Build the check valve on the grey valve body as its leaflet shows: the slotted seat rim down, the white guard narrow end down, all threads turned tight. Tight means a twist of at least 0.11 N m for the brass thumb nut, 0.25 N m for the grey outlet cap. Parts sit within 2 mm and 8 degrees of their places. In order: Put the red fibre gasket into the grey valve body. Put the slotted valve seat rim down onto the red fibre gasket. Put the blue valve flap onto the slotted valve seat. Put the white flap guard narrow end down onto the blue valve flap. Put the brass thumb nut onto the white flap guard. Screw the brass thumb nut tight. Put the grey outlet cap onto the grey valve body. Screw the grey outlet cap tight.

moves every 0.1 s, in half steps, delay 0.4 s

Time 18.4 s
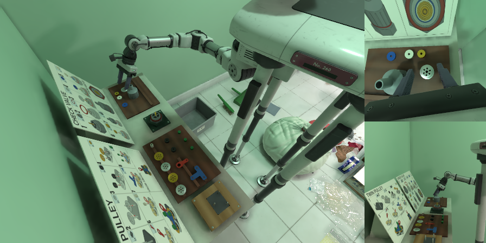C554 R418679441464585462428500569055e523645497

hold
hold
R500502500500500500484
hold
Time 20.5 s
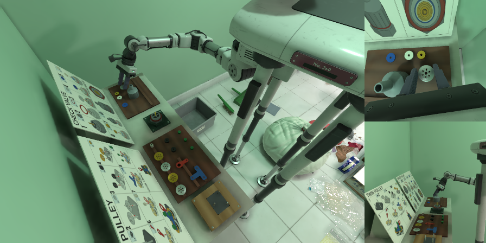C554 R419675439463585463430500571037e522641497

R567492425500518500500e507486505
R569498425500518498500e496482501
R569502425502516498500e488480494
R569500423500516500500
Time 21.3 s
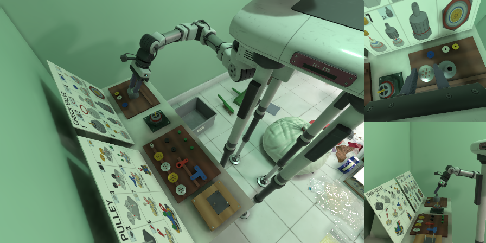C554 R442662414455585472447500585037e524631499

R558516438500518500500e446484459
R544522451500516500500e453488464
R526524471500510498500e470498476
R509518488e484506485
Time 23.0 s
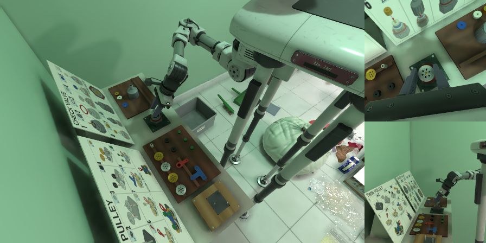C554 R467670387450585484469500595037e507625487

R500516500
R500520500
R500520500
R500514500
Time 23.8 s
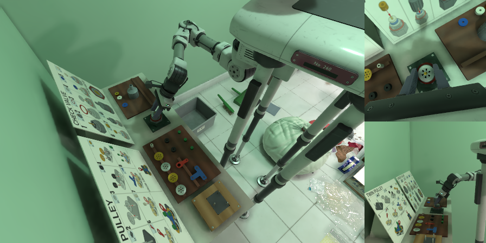C554 R467674387450585484469500595037e507627487

R500500500500500500513
hold
hold
hold
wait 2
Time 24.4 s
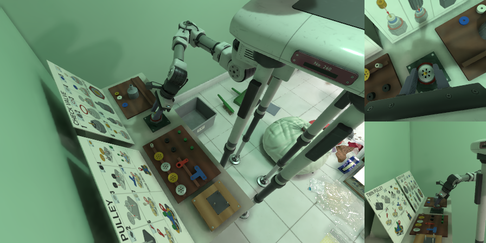C554 R467675387450585484469500595037e507627487

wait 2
R498484500500504500500
R491470504500508500500
R469462517500516500500
R446466533502526498497
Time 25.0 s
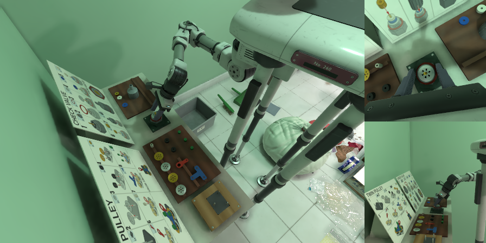C554 R467675387450585484469500595050e507627487

R428480545500534498500
R419498551500536500500
R416510554500536500500
R417516552500536500500
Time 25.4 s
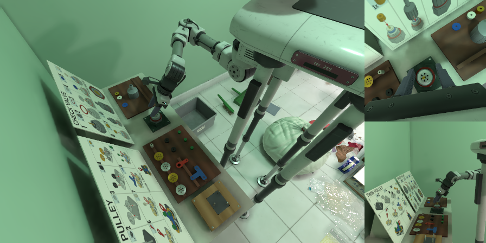C554 R461668391449585490481500598050e506623486

R417522552500536500500
R419526551502536500500
R424530546502534500500
R435536539500532502500
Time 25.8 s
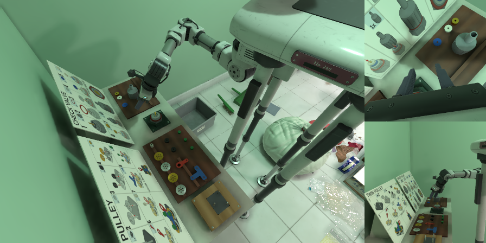C554 R445669400449586501504501600047e506623485

R457536526500524502500
R477532516500514500500
R493520506500506500500
hold
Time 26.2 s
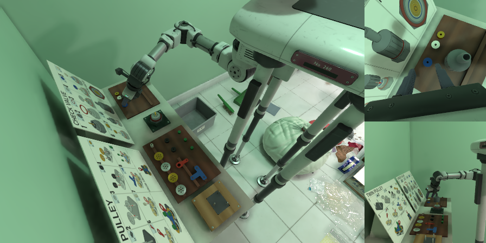C554 R429674410451586515529500596047e502625482

hold
R500500500
R498502500500500500492
R496512501
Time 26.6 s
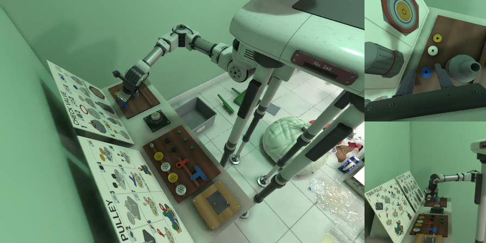C554 R424680413453586519538500593047e499628479

R496522501500500500491
R496522501
R498516498
hold
R500502500
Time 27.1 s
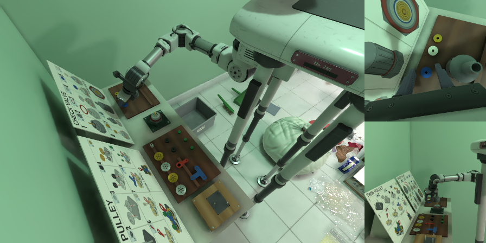C554 R424681414452586520538500593047e499628479

hold
R500500500500500500485
hold
hold
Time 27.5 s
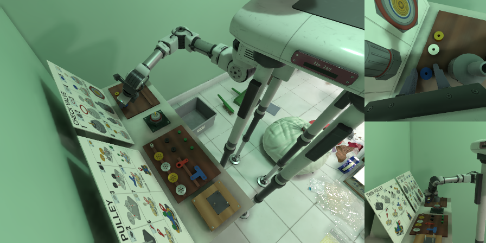C554 R423684413452586519538500593038e499630479

hold
R500500500500500500494
hold
hold
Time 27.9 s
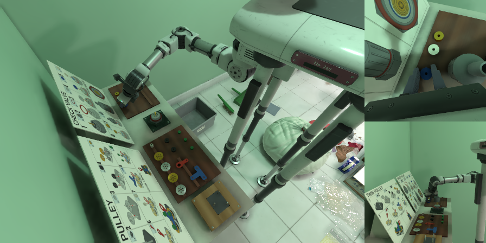C554 R423684414452586519538500593026e499630479

R502482500500498500500
R505460497500496500500
R520434487500488500500
R539424475500478500500
R563432461500470500500
R579452451500464500500
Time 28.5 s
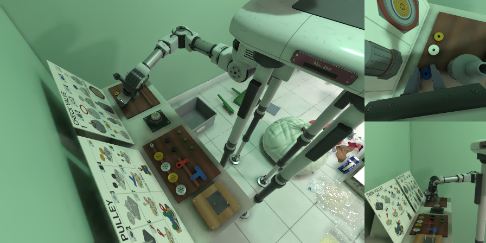C554 R424682413452586519537500593026e499630479

R588470445500460500500
R595484441500460500500
R597492441500460498500
R595498441500460498500
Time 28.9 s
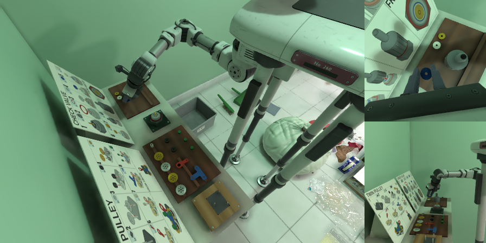C554 R434668407449586511521500598026e502623482

R584506446500462498500
R570516455500466500500
R545520471500476500500
R522518487500486498500
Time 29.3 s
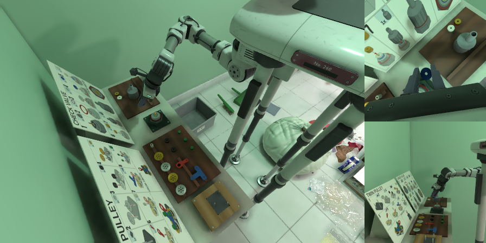C554 R454664395448586496491500600026e506621485

hold
R502504498
hold
hold
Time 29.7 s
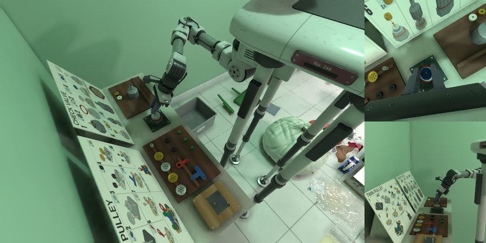C554 R467667387451586485470500595026e506623486

R498502500
R498504500
R498506500
R500508500
R500514500
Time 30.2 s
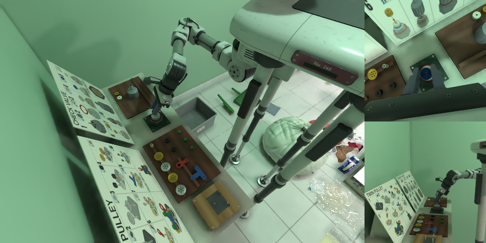C554 R467668387451586484469500595026e506623486

R500518502
R500520502
R500518500
R500514500
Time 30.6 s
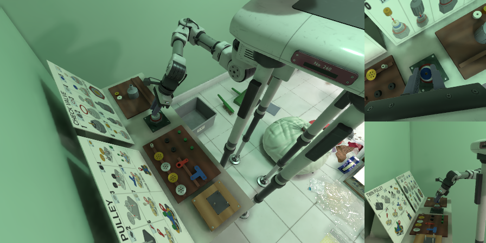C554 R467669387451586484469500595026e506624486

hold
R500502500
hold
hold
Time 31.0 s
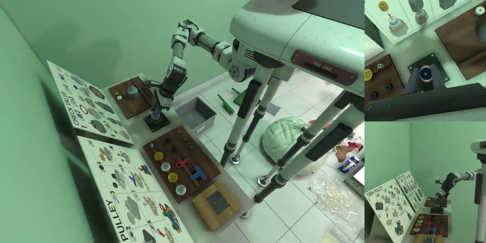C554 R467673387451586484469500595027e506626486

hold
R500500500500500500515
hold
hold
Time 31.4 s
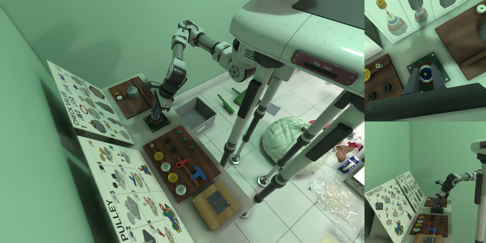C554 R467674387451586484469500595027e506626486

hold
hold
hold
hold
hold
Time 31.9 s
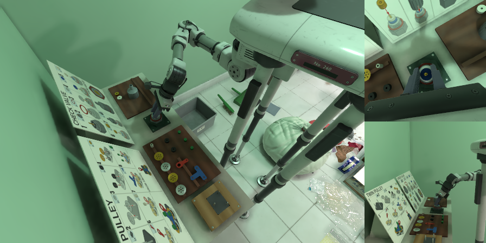C554 R467674387451586484469500595027e506626486

R497484503500506500500
R489468507500514500500
R474462520500526502500
R456468533500538500500
R442480544500546500500
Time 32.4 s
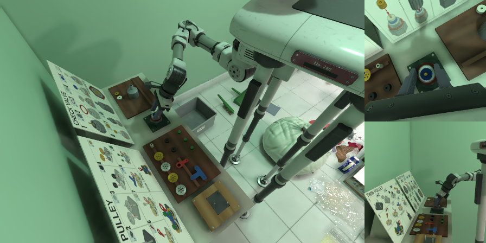C554 R466673387451586485471500596041e506626486

R433492548500550500500
R430502553500552502500e487498487
R428506555502552502500e481502482
R428510555502550500500
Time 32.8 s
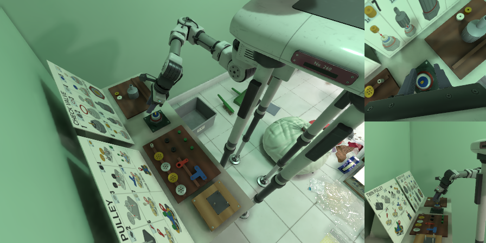C554 R458666393449586498496500600041e504621484

R428510553500550500500
R428514553500550502500
R428514553500550502500
R432516552500550500500
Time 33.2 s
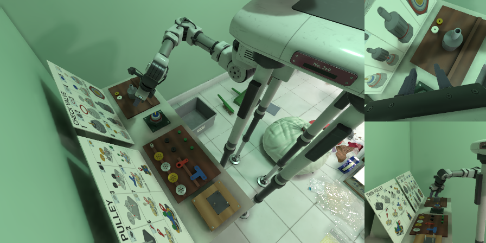C554 R444667403450586515529500596041e502621481

R435518550500550500500
R442524544502548500500e473492461
R451528536502544502500e475486461
R466528524500534502500e481500471
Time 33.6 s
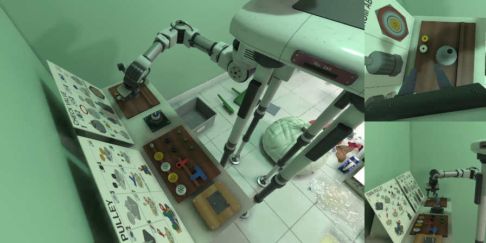C554 R429670415459585532562500579041e497621476

R482528512500524502500
R493520506500512500500
hold
hold
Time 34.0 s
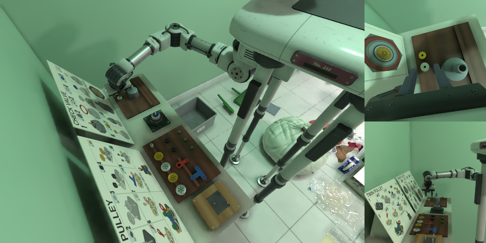C554 R417675424472585545584500554041e492621468

hold
R499514504
R497526507
R497528507
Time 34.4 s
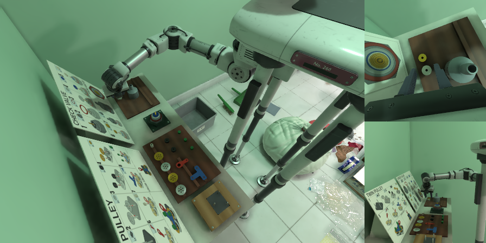C554 R416678425475585546588500547041e490623466

R499522504
hold
hold
hold
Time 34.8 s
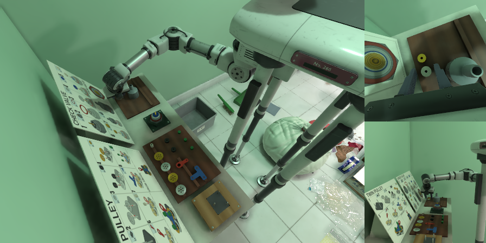C554 R415682426475585546588500547041e490625466

R500500498500500500478
hold
hold
hold
hold
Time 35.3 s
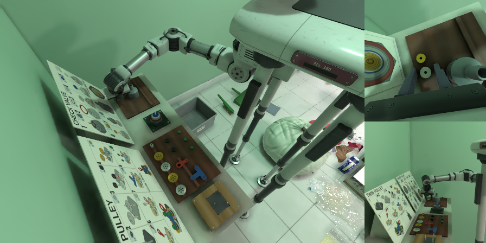C554 R415684426475585546588500547041e490625466

hold
hold
hold
R500500500500500500490
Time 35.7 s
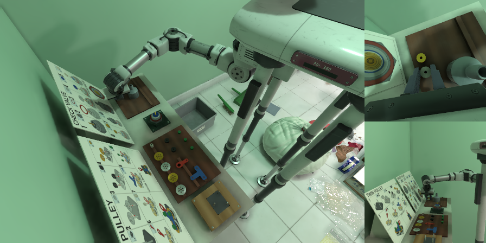C554 R415684426475585546588500547025e490625466

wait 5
R500482500500496500500
R503460497500490500500
R518436488500480500500
R535426474500466500500
R553434461500454500500
R567452450500448500500
R573472444500446500500
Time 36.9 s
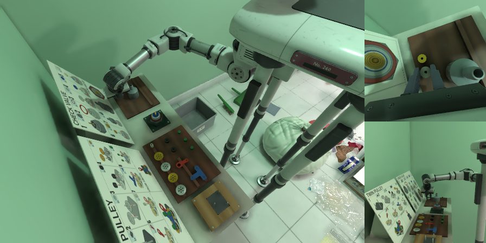C554 R416678425473585545586500551025e492621468

R579486441500444500500
R580492439500444500500
R582494438500444498500
R582496438500444498500
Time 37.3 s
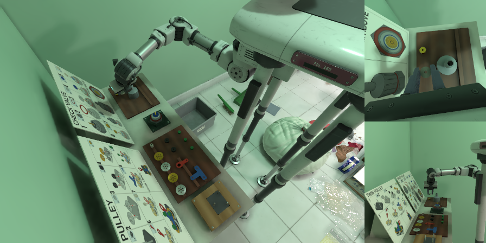C554 R426666418461585536567500574025e497615474

R580498439498444498500
R580502439498444498500
R577504441500446500500
R565510450500450500500
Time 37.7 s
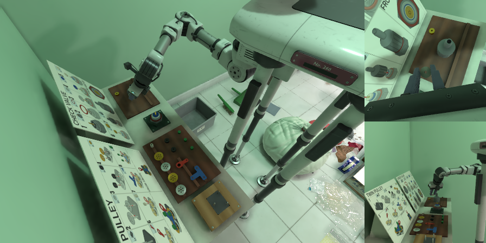C554 R445664404449585515527499596025e504613482

R547516463500458498500
R528520479498472498500
R514518491498484500500
hold
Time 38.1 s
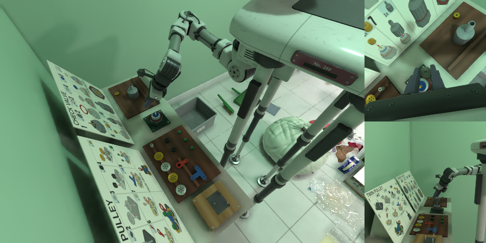C554 R460664393447585496492499600025e506615484

R500502498500498500500
hold
hold
R500502500
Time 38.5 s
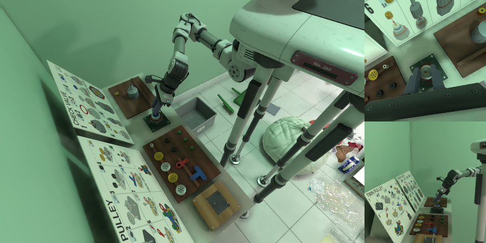C554 R468667388449585484470500595025e508619487

R500504502
R500506500
R500508500
R500512500
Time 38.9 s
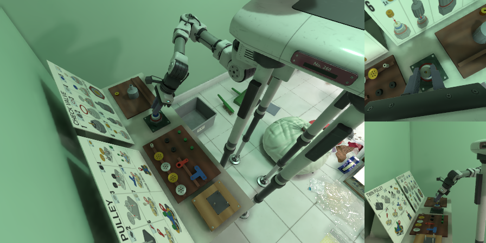C554 R468667387450585484469500595025e508619487

R500516500
R500516500
R500514500
R500510500
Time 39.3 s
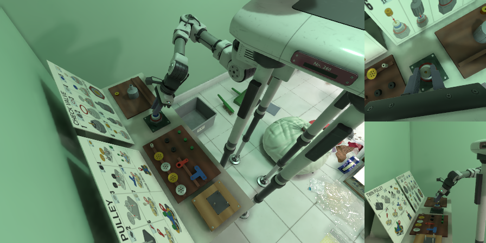C554 R468669387450585484469500595025e508619487

R500506500
hold
R500502500
hold
